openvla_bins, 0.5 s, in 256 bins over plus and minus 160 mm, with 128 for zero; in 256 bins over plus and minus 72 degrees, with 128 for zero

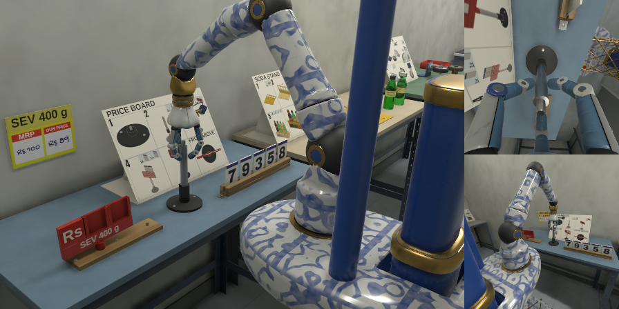R -140 -1 1343, -3 93 37, 44 34 -83, 25, tips 0 -21 146, 17 10 145, -17 10 145. Base. Camera 664, 2 -93 -37

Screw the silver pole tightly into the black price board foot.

127 128 129 128 129 128 40 128 132 128 125 126 128 131 126 128 128 128 128
